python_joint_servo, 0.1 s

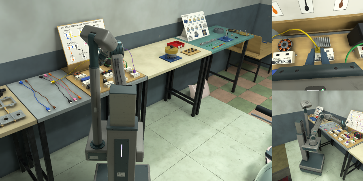R joints -25 21 -9 99 40 29 -54, 636 249 931, 48 43 -77, 67 -74 1, 17. Torso joints 347. Base. Camera -1247 -33 1808, 86 -2 -50, 0 -100 4
arm.servo_j([-0.439, 0.363, -0.153, 1.721, 0.694, 0.501, -0.943])
arm.gripper.move(0.017)
torso.move(0.347)
base.move(0.000, 0.000, 0.000)

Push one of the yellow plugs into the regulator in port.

arm.gripper.move(0.000)
